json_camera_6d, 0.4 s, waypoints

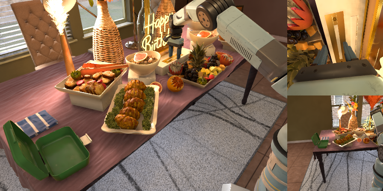R 205 -262 1362, 3 83 56, -73 -37 58, 52. Camera 644, -3 -82 -57
{"arm": {"position": [0.205, -0.262, 1.362], "rotation": [-0.683, 0.427, -0.593, -0.730, -0.367, 0.576], "gripper": 0.052}}

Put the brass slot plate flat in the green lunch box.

{"arm": {"position": [0.207, -0.253, 1.365], "rotation": [-0.681, 0.427, -0.595, -0.731, -0.366, 0.576], "gripper": 0.052}}
